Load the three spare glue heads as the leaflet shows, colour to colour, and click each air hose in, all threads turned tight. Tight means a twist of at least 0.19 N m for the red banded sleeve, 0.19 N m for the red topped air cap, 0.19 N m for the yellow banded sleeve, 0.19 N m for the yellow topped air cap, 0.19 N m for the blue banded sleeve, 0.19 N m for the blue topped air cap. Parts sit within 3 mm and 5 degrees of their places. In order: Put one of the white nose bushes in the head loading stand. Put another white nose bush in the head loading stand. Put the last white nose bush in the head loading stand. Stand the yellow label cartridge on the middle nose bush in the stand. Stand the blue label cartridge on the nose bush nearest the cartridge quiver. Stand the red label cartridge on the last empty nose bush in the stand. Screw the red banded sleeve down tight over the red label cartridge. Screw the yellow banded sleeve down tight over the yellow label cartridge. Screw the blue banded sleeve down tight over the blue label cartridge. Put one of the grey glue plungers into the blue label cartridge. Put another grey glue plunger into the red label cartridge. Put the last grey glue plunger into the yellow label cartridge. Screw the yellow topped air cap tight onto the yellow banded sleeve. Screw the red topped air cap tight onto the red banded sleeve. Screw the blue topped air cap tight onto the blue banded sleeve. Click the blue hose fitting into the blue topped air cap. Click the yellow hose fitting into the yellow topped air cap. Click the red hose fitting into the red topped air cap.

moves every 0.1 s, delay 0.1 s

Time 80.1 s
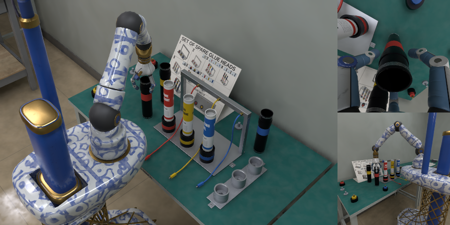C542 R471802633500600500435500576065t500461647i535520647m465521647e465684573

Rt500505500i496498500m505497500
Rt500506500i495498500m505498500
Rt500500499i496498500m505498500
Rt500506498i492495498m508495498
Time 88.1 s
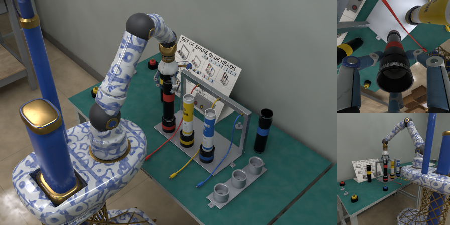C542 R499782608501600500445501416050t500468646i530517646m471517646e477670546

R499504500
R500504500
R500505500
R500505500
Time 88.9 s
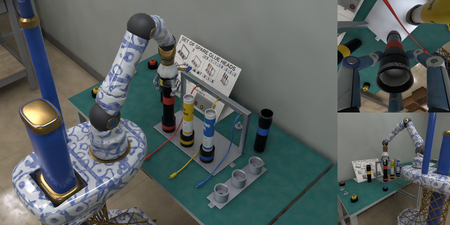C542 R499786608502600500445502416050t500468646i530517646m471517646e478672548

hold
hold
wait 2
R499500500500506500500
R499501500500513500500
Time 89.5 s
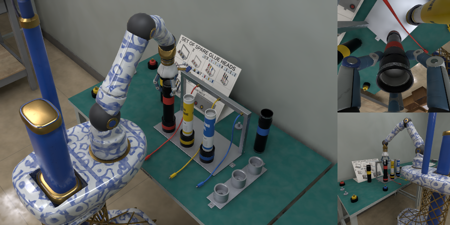C542 R499786608502600500445501417050t500468646i530517646m471517646e478672548

R499501500501524500500
R500501500501534500500
R499501500501544500500
R499501500501552500500
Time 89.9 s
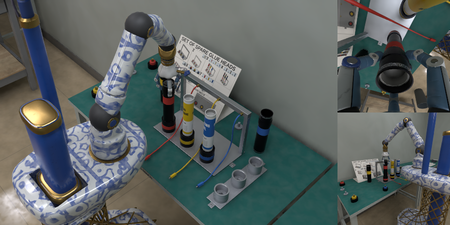C542 R499786608502600501417502445050t500468646i530517646m471517646e476671549

R499501500501555500500
R499501501501555500500
R499501501501556500500
R499500501501555500500
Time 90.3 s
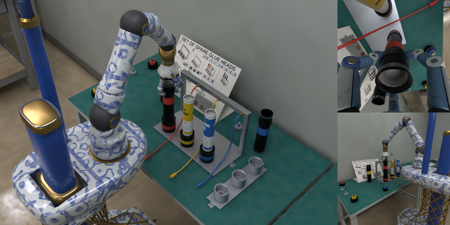C542 R499786608502600500402502522050t500468646i530517646m471516646e472671551

R499500501501555500500
R499500501502555500500
R499500502502555499500e486500509
R499500502501556499500
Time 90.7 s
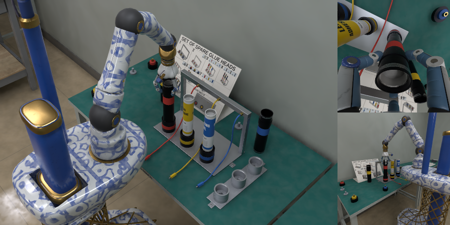C542 R499786608502600500440501580050t500468646i530517646m471516646e468670554

R499500502501556500500
R500500502502555500500
R500500502502555499500
R500500502501555499500
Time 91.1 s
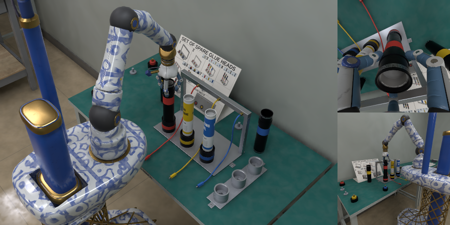C542 R499786608501600500527500596050t500468646i529517646m470516646e463671557

R500500502501555499500
R500500502502556499500
R500500502502555499500
R501500502501555499500i463479477m540480476e485504510
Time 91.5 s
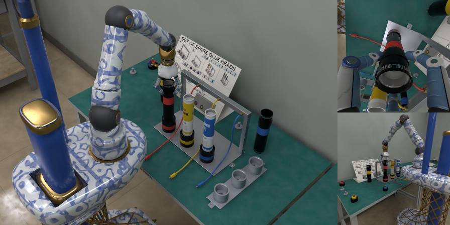C542 R498787608501600500589499546050t500468646i528518646m470516646e459671560

R501500501501555499500
R500500501501555499500
R501500501501555499500
R500500501501554499500
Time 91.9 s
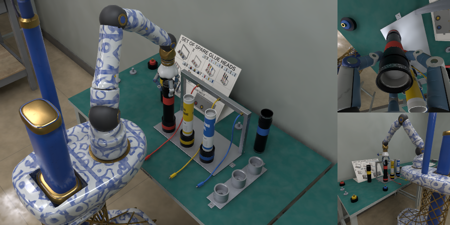C542 R498787608501600500595499467050t500468646i529518646m470516646e453673563

R500499501501555499500
R500499501501555499500
R500500500500554499500
R500499500500554499500e482510513
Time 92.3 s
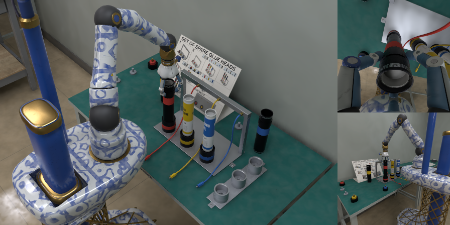C542 R499787608501600501542500409050t500469646i529518646m471517646e448675567

R500499500500555499500
R500499500501554499500
R500499500501548499500
R500499500500539500500i461478476m539479476
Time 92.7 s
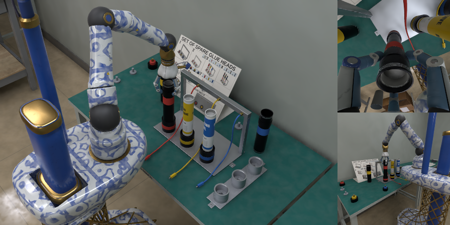C542 R499787608502600501473501404050t500468646i530518646m471517646e441679571

R499499500500522500500
R499499500500508500500
hold
hold
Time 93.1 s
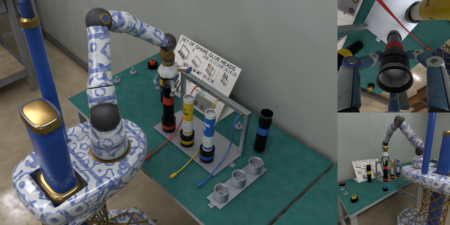C542 R499787608502600501439502421050t500468646i530517646m471517646e438681574

R499500500t500516495i478488491m522488491
R499501500t500499500i499500500m501500500
Ri501500500m499500500
R500502500500497500500t500499500i501500500m499501500
R500502500499484500500t500499500i500501500m499501500
R500501500499469500500t500498500i501501500m498501500
R500500500499455500500t500493500i504503500m495503500
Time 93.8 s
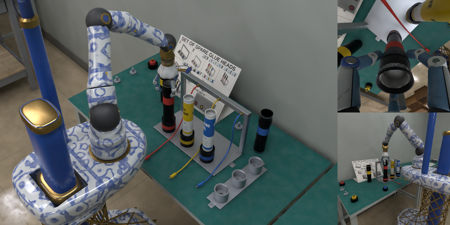C542 R499787608502600500447501415056t500466646i533519646m469518647e439681574

R500500500499448500500i505502500
R500500500499445500500i503502500m497501500
R500499500500445500500t500499500i501500500
R500499499500445500500i499499500
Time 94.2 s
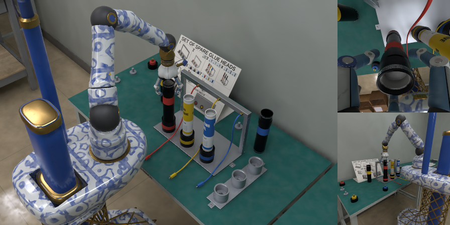C542 R499788608502600500517499401066t500459646i536521646m465521647e445677569

R500499499499445500500i499499500
R500500500499445500500
R500500500499445500500e511496493
R500500500499445500500
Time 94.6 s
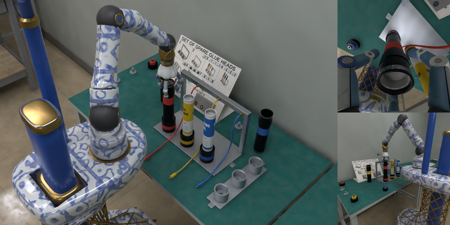C542 R498787608502600500584498445066t500459646i536520646m465520647e451674565

R500499500499445500500
R501500500499444501500
R500500499499446501500
R500500500499445500500
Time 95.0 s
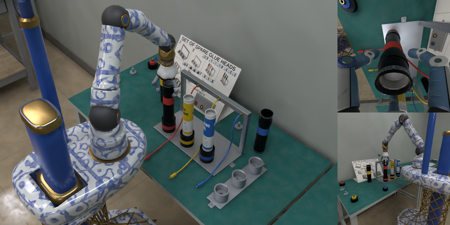C542 R499787608502600501597498524066t500459646i536520646m465520647e456672561

R500499500499445500500
R500499500499446500500
R500500500499445500500
R500500500499445500500
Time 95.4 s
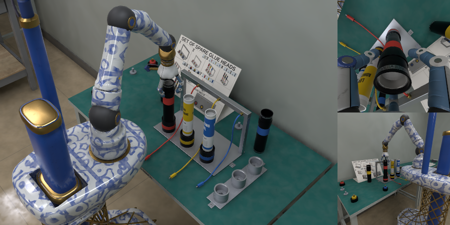C542 R499787608502600501549498587066t500459646i536520646m465520647e461671558

R500500500498445500500
R500500500498444500500
R500500500499446501500e509500495
R500500500499446501500
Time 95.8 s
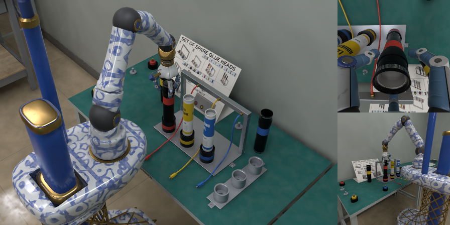C542 R499787608503600500469501595066t500459646i536520646m465520647e466671555

R500500499499445500500
R500500500499445500500
R500499500499444500500
R500500500499444500500
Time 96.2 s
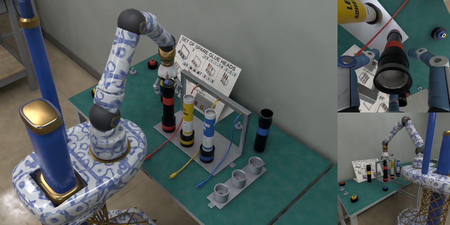C542 R498787608502600500410502543066t500459646i536520646m465520647e470671553

R500500500499445500500
R500500500499446500500
R500500500499447500500
R500500499499452500500
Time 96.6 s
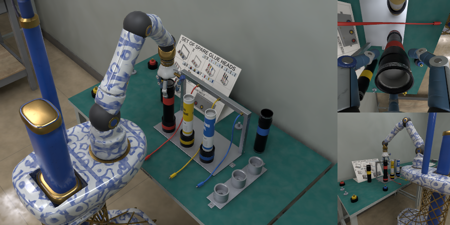C542 R499787608502600500407502463066t500459646i536520646m465520647e476671550

R500500499499461501500
R500499500500477501500
R500499500500492500500
R500500500
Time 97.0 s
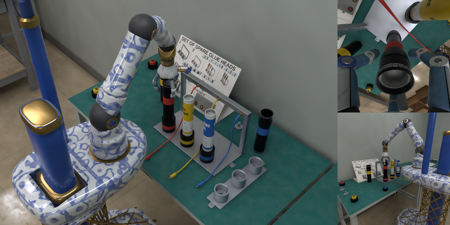C542 R499787608502600500442501419066t500459646i536520646m465520647e480672548

hold
hold
hold
Rt500505500i496498500m504498500
hold
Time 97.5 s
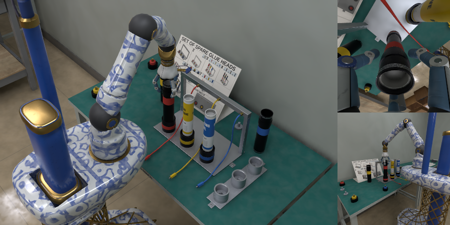C542 R499787608502600500442501418066t500459646i536520646m465520647e480672548

Rt500505500i496498500m504498500
Rt500505500i496498500m504498500
Rt500505500i499500500m504498500
Rt500505500i501500500m504498500
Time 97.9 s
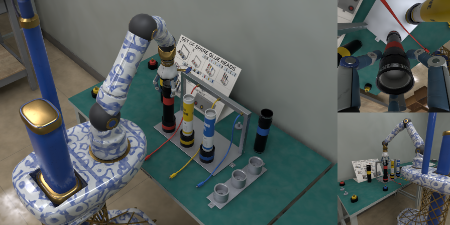C542 R499787608502600500442501418056t500465646i532519647m469518647e480672548

Rt500506499i491495498m508495498
Rt500518493i475486490m523486490
Rt500529486i462478479m536479479
Rt500531484i461478476m538478476
R500499500500503500500t500530485
R499500500501509500500
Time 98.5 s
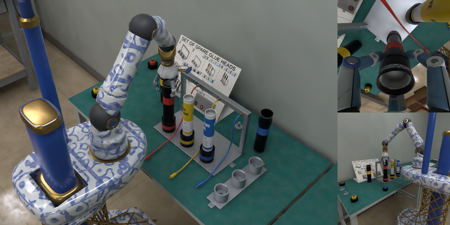C542 R499788608502600500442501419050t500469646i530517646m471517646e480672548

R499500500501518500500t500529486m538479477
R499500499501528500500e490498505
R499500500501538500500
R499499500501547500500
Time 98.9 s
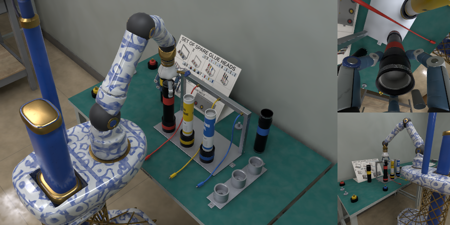C542 R499788608502600501419502441050t500469646i531517646m471517646e478672549

R499499500501552500500
R499499500501554500500
R499499500501554500500
R499499500501554500500i461481478
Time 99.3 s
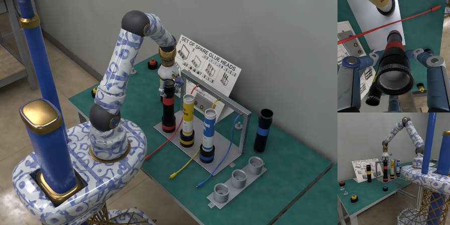C542 R499788608502600500401502512050t500468646i531516646m472516646e473671551

R498499501501554499500
R498499501502553499500
R498499501502553499500
R499499502501553500500
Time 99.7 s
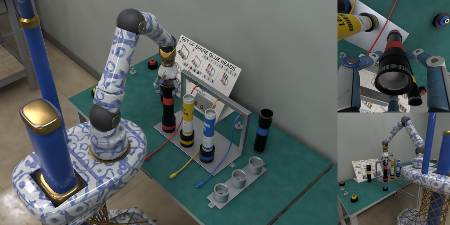C542 R499788608502600500439501579050t500468646i530516646m471516646e469671554

R499499502501553500500
R499499502502553499500e485499508
R499499502502553499500
R499499502501554499500
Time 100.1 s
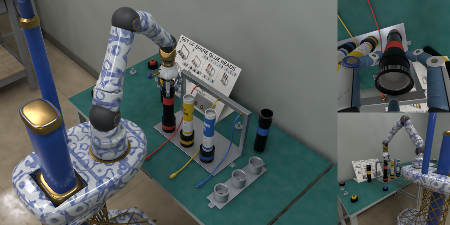C542 R499788608501600500512500599050t500468646i530517645m471516646e464671557

R500499503501554499500
R500498503501554499500
R500498502501553499500
R500499502501553499500
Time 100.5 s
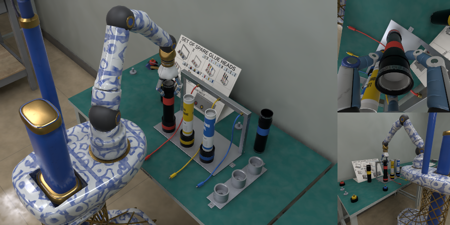C542 R498788608501600500579499561050t500468646i529517645m470515646e460672560

R500498502501553499500m540481476
R501498502501554499500
R501498502501554499500
R501498502501553499500
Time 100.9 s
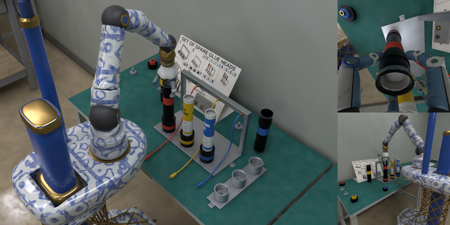C542 R498788608501600500599499487050t500468646i529518646m470516646e455673563

R501498501501554499500e483506510
R501498501501554499500
R501498501501553499500
R501498501501552499500
